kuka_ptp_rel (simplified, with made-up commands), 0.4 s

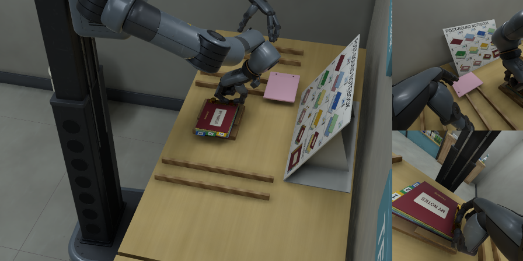R joints 66 15 -93 75 109 -70 -105, 382 53 46, 1 -1 -100, -98 22 -2, 4, tips 17 31 107, 25 59 108, 6 44 67, -13 41 59. L joints -16 67 -8 118 85 -43 6, 436 299 158, -17 -45 -88, -96 27 5, 96, tips 17 12 122, 29 -105 124, 6 -107 125, -18 -107 121. Torso joints 851. Base. Camera 552 -1443 1288, -14 73 -67, 98 17 -2

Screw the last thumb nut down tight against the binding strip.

R: PTP_REL {A1 -1.99, A2 14.24, A3 -3.64, A4 17.55, A5 -9.42, A6 30.08, A7 41.14}
R: GRIP(0.0)
R: SET_middle({middle_x 0.0, middle_y 0.1, middle_z -3.3})
R: SET_ring({ring_x 0.0, ring_y 0.6, ring_z -1.1})
L: PTP_REL {A1 0.19, A2 -0.08, A3 -0.11, A4 -0.25, A5 0.13, A6 -0.07, A7 -0.18}
